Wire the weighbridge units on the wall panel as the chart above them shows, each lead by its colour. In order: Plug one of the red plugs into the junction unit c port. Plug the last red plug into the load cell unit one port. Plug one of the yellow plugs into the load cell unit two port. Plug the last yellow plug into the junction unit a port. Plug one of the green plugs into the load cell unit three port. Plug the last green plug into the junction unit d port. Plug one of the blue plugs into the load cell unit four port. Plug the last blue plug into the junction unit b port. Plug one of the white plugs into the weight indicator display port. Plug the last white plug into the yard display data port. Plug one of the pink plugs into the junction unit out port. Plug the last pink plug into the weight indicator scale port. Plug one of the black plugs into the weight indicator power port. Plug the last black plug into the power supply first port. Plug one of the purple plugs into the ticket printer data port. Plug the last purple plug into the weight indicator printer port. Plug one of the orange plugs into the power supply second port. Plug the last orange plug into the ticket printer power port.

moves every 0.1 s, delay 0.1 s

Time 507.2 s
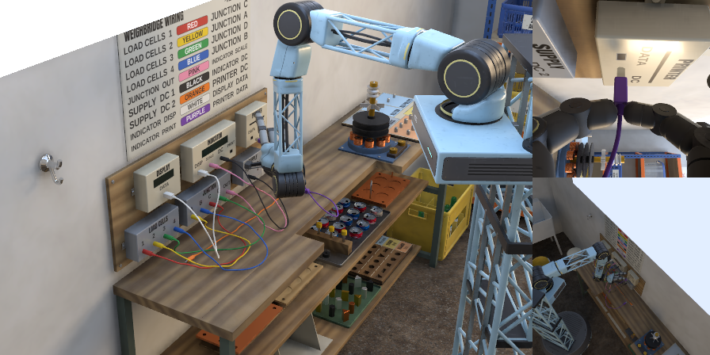C527 R502762814478496597503400497005t500484660i530592677m500512662r470592677e525651761

hold
hold
hold
hold
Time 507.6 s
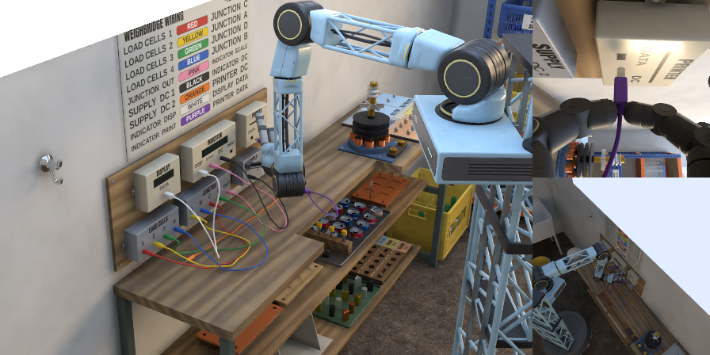C527 R502762814478496597503400497005t500484660i530593677m500512662r470593677e525651761

hold
R498499502499498500500
R496499504498495500500
R496498505497494500500i500501499r500502499
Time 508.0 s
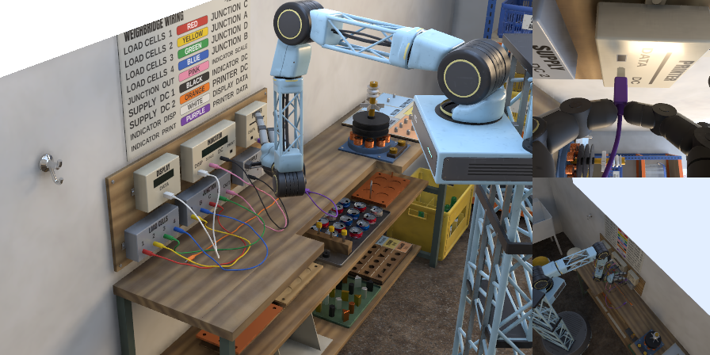C527 R502762815476497597503400498005t500484660i530593677m500512662r470593677e525650761

R496499504497494500500
hold
R499500501
hold
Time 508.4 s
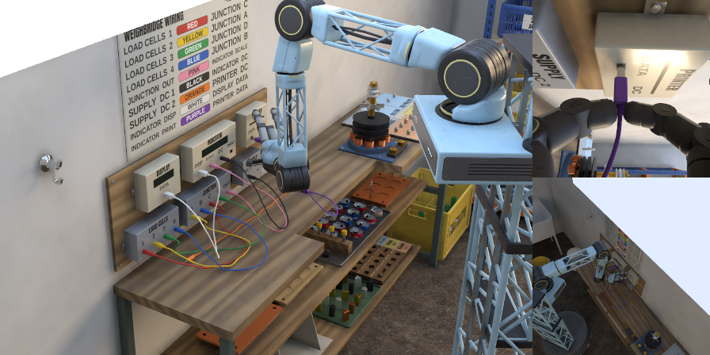C527 R500761816470500595503400501005t500484660i530594676m500512662r470594676e525647762

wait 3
R498500501
R497499502
hold
R498500501
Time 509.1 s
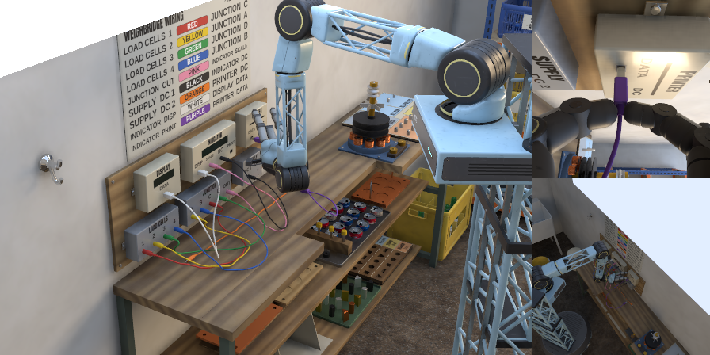C527 R500761817470500595503400501005t500484660i530594676m500512662r470594676e525647761

R497500501
R496500502
R496500502
R496500502t500512492m500481488
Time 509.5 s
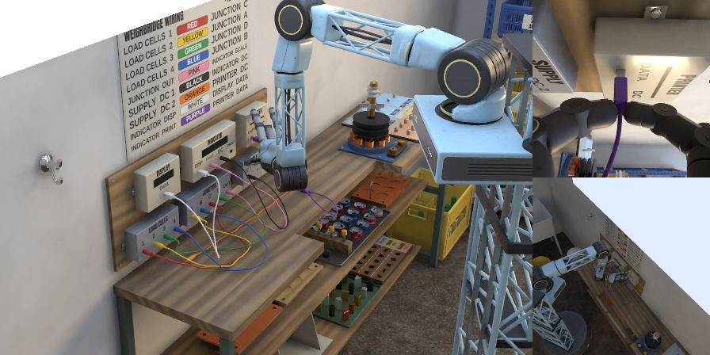C527 R499761817470500595503400501005t500484659i530594676m500512662r470594676e525647761

Rt500514491m500478486
Rt500516490m500476484
Rt500517489m500473482
Rt500519487m500471479
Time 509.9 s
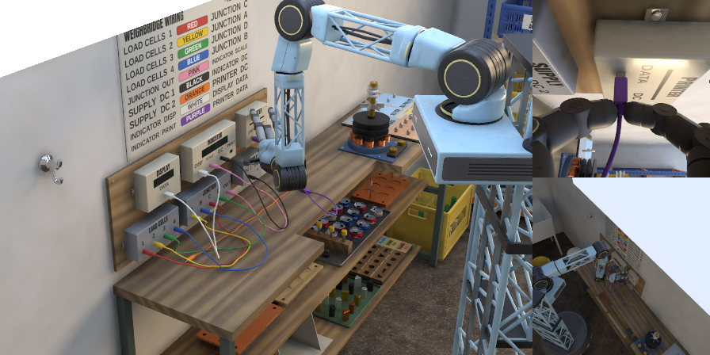C527 R498761817470500595503400501005t500484660i530594676m500512662r470594676e525647761

R499499501500499500500t500522485i500501500m500467475
R499499502500494500500t500523483m500465472
R499500502501488500500
R500500502501484500500t500524483
R500500501501483500500
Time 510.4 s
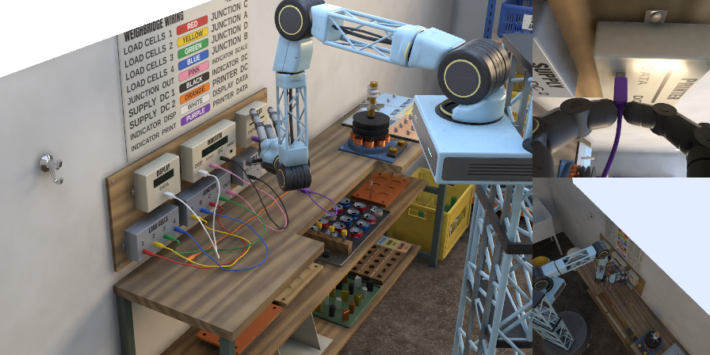C527 R498761818463499593503400501005t500484660i530595676m500512662r470594676e525647761

R499500501500483500500
R499500501500483500500t500521485i500497501m500468476r500498501
R499500501501484499500t500518488i500495502m500472481r500496502
R499500502501485499500i500497502r500497501
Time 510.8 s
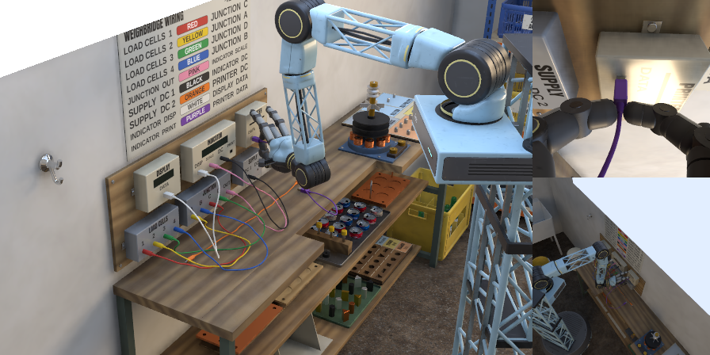C527 R498761818443499582503400501004t500484660i530595676m500512662r470594676e525648762

R499500501500490500500t500520486i500500501m500469478r500499500
R499499501500495500500t500522484i500502499m500467474r500502499
Rt500524482m500464471
hold
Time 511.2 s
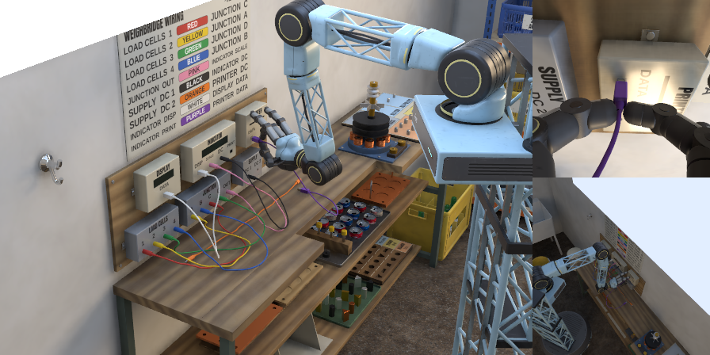C527 R498762818432499573502400500004t500484660i530593677m500512662r470592677e526649762

hold
Ri500501500r500501500
hold
R497499501
R496499502
R494498503
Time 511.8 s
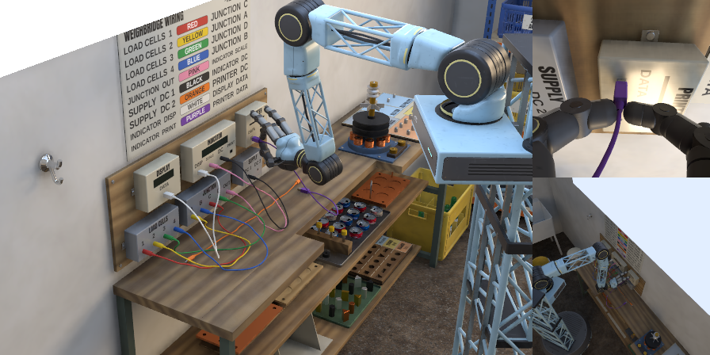C527 R498762818432499573501400500005t500484660i530594676m500512662r470594676e525649762

R492498504
R491499505
R490499506
R488499507
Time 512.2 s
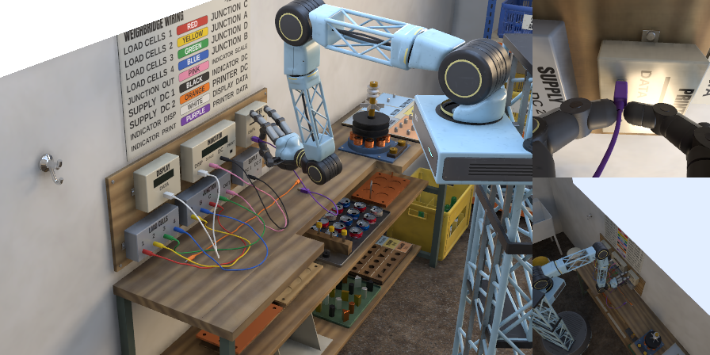C527 R498762819432499573501400500005t500484660i530594676m500512662r470594676e525649762

R488499507
R488499506
hold
hold
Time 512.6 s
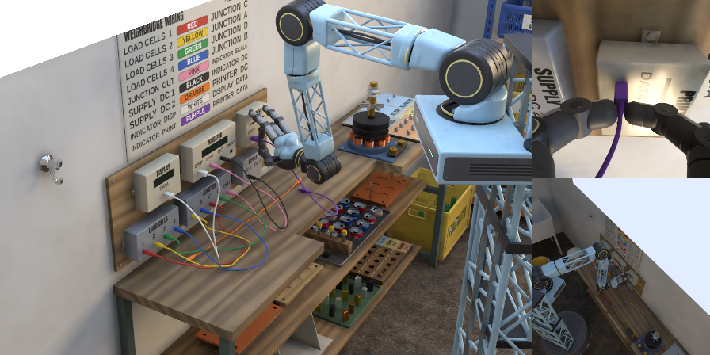C527 R497761820432499573501400500005t500485659i530594676m500513661r470594676e526649762

Rt500523484i500501499m500464473r500501499
R491499504t500517489i500509495m500473482r500509495
R493499502t500505495i500520489m500491493r500520489
R495499501t500497498i500520488m500503498r500520488
Rt500497499i500516489m500504499r500516489
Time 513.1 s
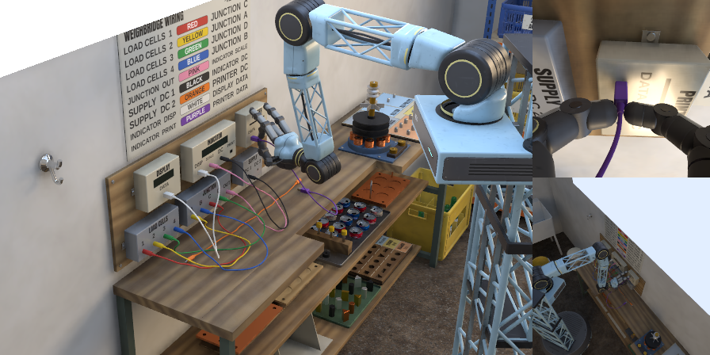C527 R497761820432499573501400500005t500484658i530607670m500513660r470607670e525649762

Rt500497500i500514489m500505500r500514489
Rt500497501i500509493m500504501r500509493
Ri500506495m500501500
Ri500503498r500503498
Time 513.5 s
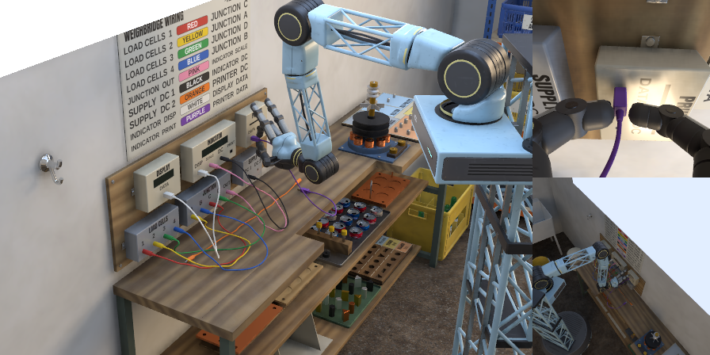C527 R495761820432499573502400500013t500481658i530623658m500517660r470623658e525649761

Rm500499500
Rt500501500
R501500500
hold
R501500500
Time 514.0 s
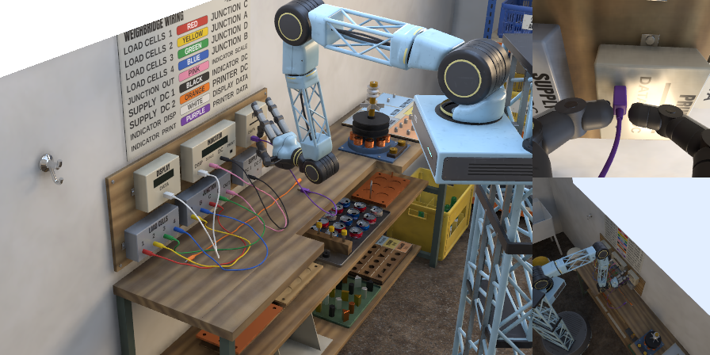C527 R496761820432499573502400500013t500481658i530625657m500517660r470625657e525649762

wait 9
R502500490
R505499480
R509495472498501501500
R512490474496502502500m500501500
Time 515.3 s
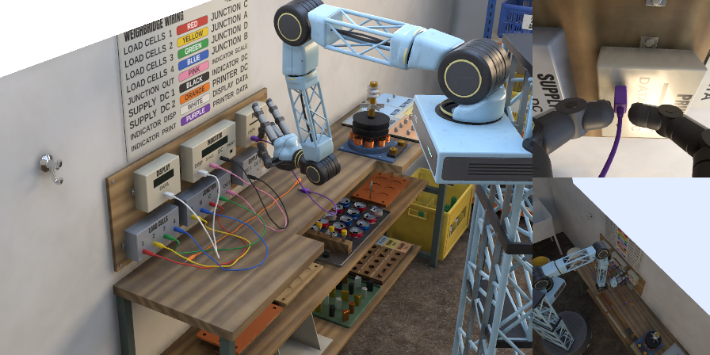C527 R497761816432499573502400500012t500481658i530625657m500517660r470625657e525649761

R518482485491503503500
R523477498486505504500e519458516
R529478508483506505500
R533485512482506505500t500499500
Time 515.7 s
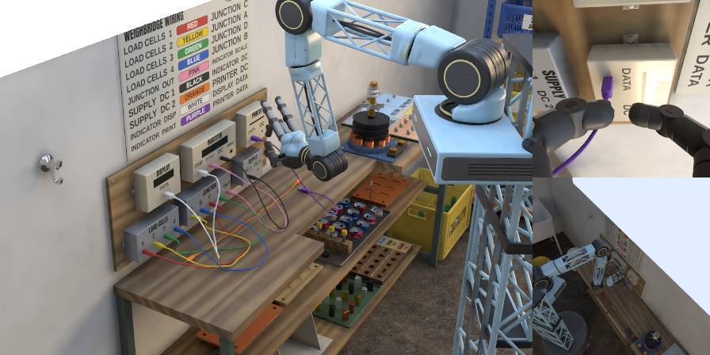C527 R504755810435505576505401512013t500481658i530625657m500517660r470625657e527638762

R536493514482505505500
R538496515482505505500m500501500
R540498515482506505500t500499500
R539499515482506505500
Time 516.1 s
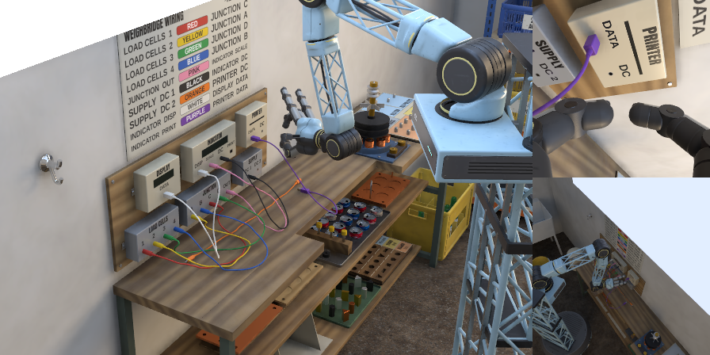C527 R518752815440520577514408535014t500480658i530625657m500518660r470625657e540625772

R536502513482506505500
R534506512482506504500t500499500
R529511511482506504500
R524518510482505504500
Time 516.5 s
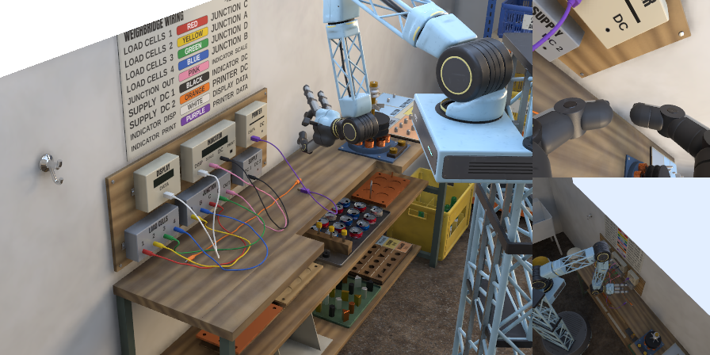C527 R533753820445536575524420555015t500480658i530625657m500518660r470625657e554615780

R518526508482505505500
R514532506482506505500t500499500m500501500
R509537503482506505500
R506539503482505504500
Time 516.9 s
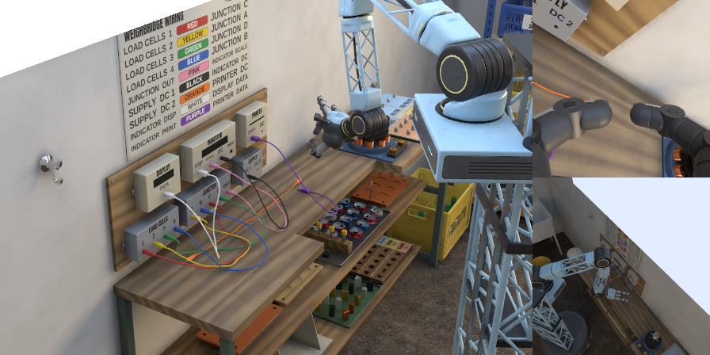C527 R541763824448550569534438571016t500479658i530625657m500518660r470625657e565615788

R507541502481505504500
R507540503481506504500t500499500m500501500
R507540503482506505500
R506540503482505505500
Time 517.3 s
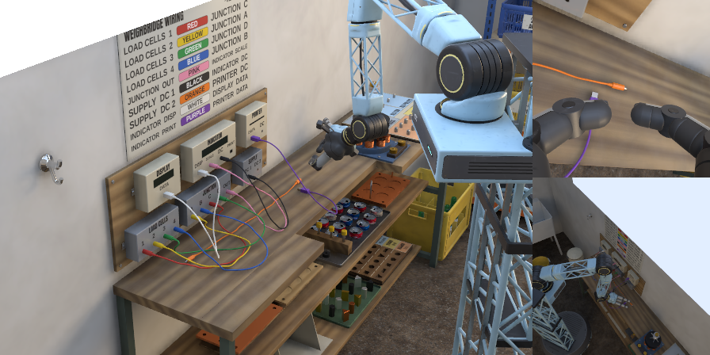C527 R544780825449563559544460581017t500479658i530625657m500519660r470625657e575622795

R505542503483505504500
R502540505485504504500
R495536506489503503500
R491530508494501501500
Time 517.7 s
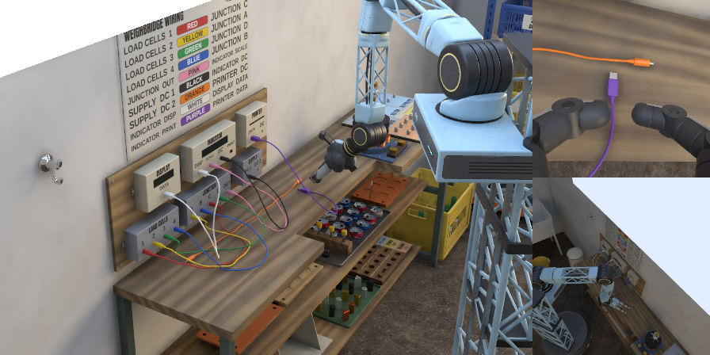C527 R545797826449572547552482584018t500478658i530625657m500520660r470625657e586632802

R488524508
R489519507
R494511504
R498504501500501500500
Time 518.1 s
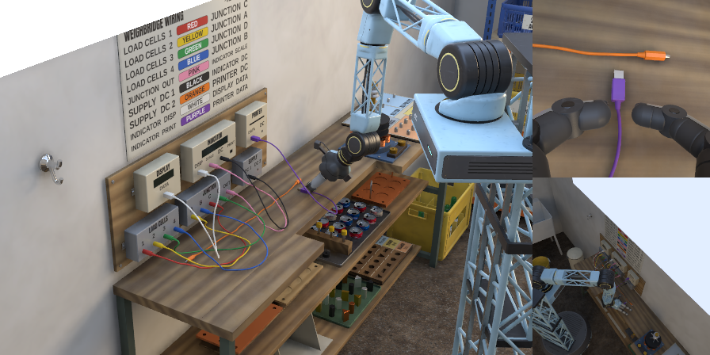C527 R541807829448574543553488584019t500478658i530625657m500520660r470625657e586642804

hold
hold
hold
R498505503500498500500t500498500m500502500
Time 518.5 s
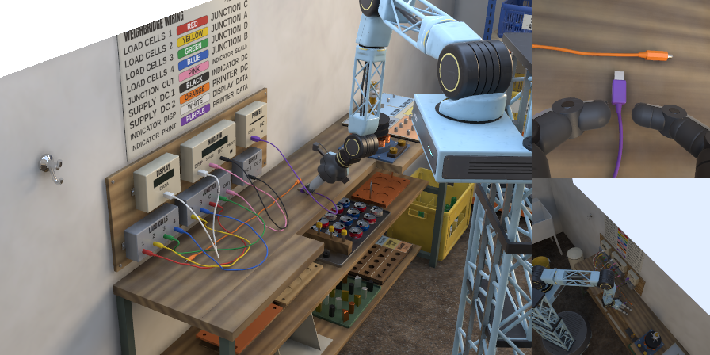C527 R541808830449574544553488584019t500478658i530625657m500520660r470625657e586643804

R496510504500497500500
R496512504
R497510503500499500500
R499509501
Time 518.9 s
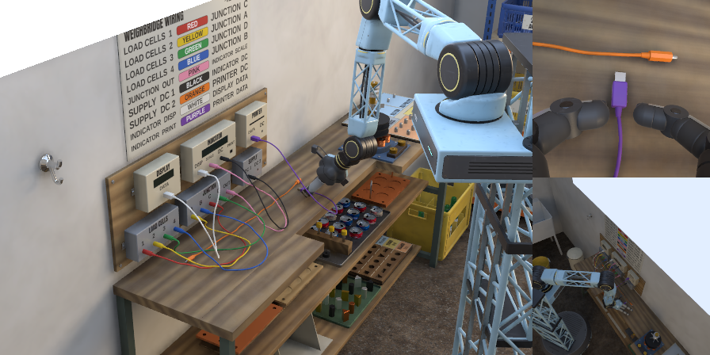C527 R540812831448574542551488585022t500477658i530625657m500522660r470625657e586646805

R500509500
hold
R500502500
hold
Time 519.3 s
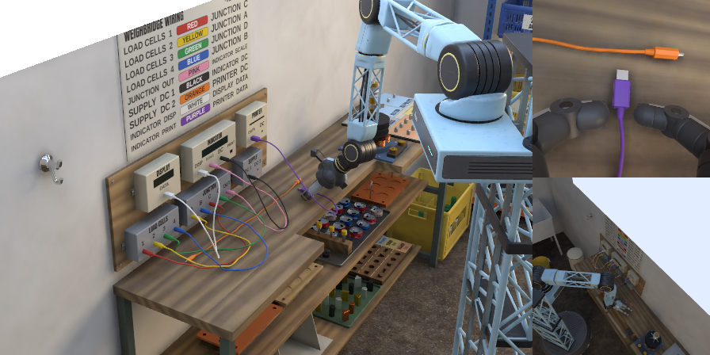C527 R539814831447574542551488585022t500477657i530625657m500522660r470625657e586649805

Rt500499501
hold
Rt500498502
R501501500
hold
R500501500
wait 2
Rt500503501m500496500
Rt500504501m500495500
Rt500504500m500495500
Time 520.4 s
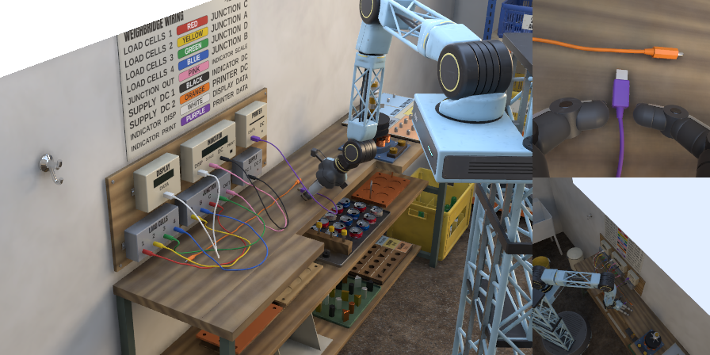C527 R539814831447574542551488585020t500477658i530625657m500520660r470625657e587649805

Rt500504500m500495500
Rt500503500m500495500
Rm500495500
Rt500503501m500495500
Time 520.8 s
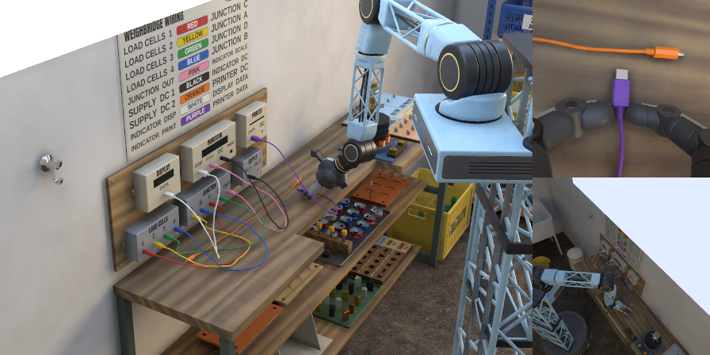C527 R539815831447574542551488585010t500481658i530625657m500514660r470625657e586649805

Rt500499500m500499499
Rt500503498i500498502m500493495r500498502
Rt500507495i500494505m500486491r500494505
Rt500511494i500491508m500482489r500491508
